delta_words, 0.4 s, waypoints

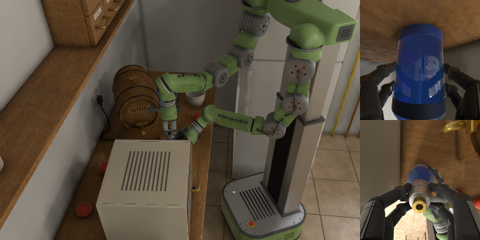R -89 1065 1183, -1 100 -1, -7 1 100, 27, tips 19 -21 146, 18 22 146, -18 18 146, -18 -17 146. L -88 1202 1184, -73 51 -46, 53 0 -85, 79, tips 18 48 146, 18 -47 146, -18 -46 147, -18 46 146. Base. Camera 1286, -3 65 76, 100 4 0

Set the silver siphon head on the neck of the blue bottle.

R right 1 down 6 cw 1 open 3t500498500i500502500m500502500r500499500 L right 1 tipaway 0 close 15t500476497i500537493m500537493r500463492 B500500500
